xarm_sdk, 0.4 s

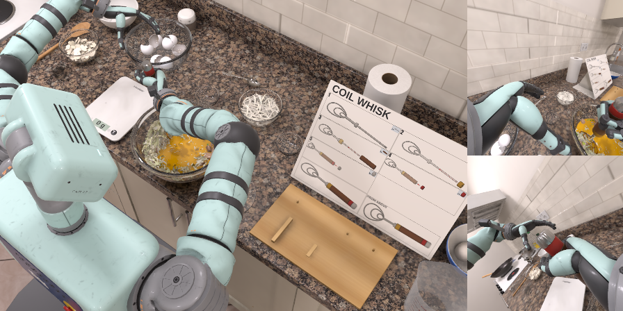R 434 319 247, -27 95 -12, 96 27 -2, 0, tips 18 50 94, 19 33 59, 5 31 55. L 528 383 270, -23 -70 -68, -95 31 0, 81, tips 13 15 101, 17 -93 102, 4 -94 103. Base. Camera -139 -480 1197, 45 37 -81, 61 -79 -2
right.set_servo_cartesian([433.5, 319.1, 246.8, -171.5, -82.9, 97.2])
right.set_gripper_position(0)
right.move_thumb(18.0, 50.4, 93.9)
right.move_index(18.5, 33.0, 59.2)
right.move_middle(4.8, 31.0, 55.1)
left.set_servo_cartesian([527.9, 382.9, 269.7, -180.0, -47.1, -108.1])
left.set_gripper_position(850)
left.move_thumb(12.6, 14.8, 101.1)
left.move_index(17.3, -92.7, 102.2)
left.move_middle(3.5, -93.7, 102.9)
base.move(0.0, 0.0, 0.0)

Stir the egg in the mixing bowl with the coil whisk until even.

right.set_servo_cartesian([370.1, 308.5, 245.3, -170.9, -83.1, 96.5])
right.move_thumb(20.6, 61.2, 87.0)
right.move_index(18.4, 32.1, 55.1)
right.move_middle(5.2, 34.6, 50.4)
left.set_servo_cartesian([527.4, 382.6, 269.8, -179.9, -47.1, -108.1])
left.move_thumb(13.2, 14.1, 100.9)
left.move_middle(3.3, -93.8, 102.9)
base.move(0.0, 0.2, 0.0)
